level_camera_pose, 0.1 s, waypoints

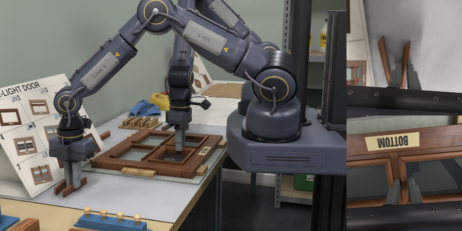R 20 420 1379, -1 100 -2, -32 -2 -95, 17. L -268 438 1109, 0 100 0, 93 0 -38, 11. Base. Camera 460, 0 22 97, 100 1 0
R505605595499600498468498405017 L433610527500600500593500462011 B500500500

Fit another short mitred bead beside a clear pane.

R505600595500600498468498405022 L433605527499600500593500462000 B501500500
